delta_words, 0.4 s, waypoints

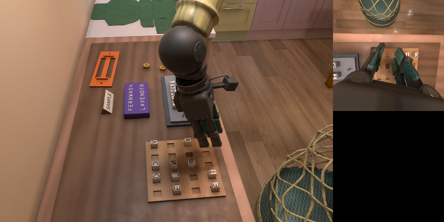R 108 468 401, 33 94 -6, -19 0 -98, 30. Camera 555, 1 70 71, 100 -1 0

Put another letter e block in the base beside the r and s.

R right 8 down 1 near 82 cw 51
